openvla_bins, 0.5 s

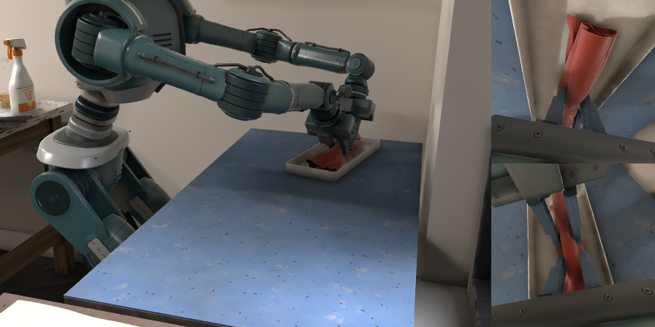R 236 -40 1492, 33 55 77, 86 16 -49, 24. L 257 -50 1533, -21 98 -6, 87 16 -47, 24. Base. Camera 475, 1 -95 -32

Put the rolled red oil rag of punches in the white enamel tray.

128 128 128 128 128 128 76 129 128 127 128 128 128 74 128 128 128
